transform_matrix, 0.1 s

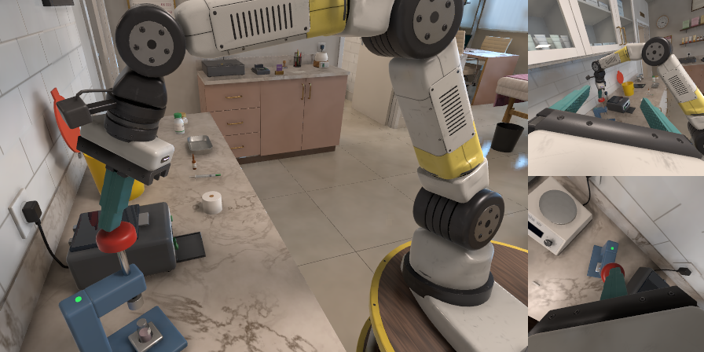R 711 -206 303, 37 -3 -93, 76 -57 32, 0. L 290 108 509, 56 -83 -7, -76 -48 -43, 110. Camera 613 219 583, -27 -83 -48, -95 31 0
right matrix: 0.539 0.755 0.372 0.711 0.821 -0.570 -0.033 -0.206 0.187 0.324 -0.927 0.303; gripper: 0.000
left matrix: -0.319 -0.765 0.560 0.290 -0.293 -0.482 -0.826 0.108 0.901 -0.427 -0.070 0.509; gripper: 0.110

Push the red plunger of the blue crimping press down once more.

right matrix: 0.538 0.754 0.376 0.679 0.821 -0.570 -0.032 -0.204 0.190 0.326 -0.926 0.318; gripper: 0.040
left matrix: -0.320 -0.764 0.560 0.289 -0.293 -0.482 -0.825 0.108 0.901 -0.429 -0.070 0.509
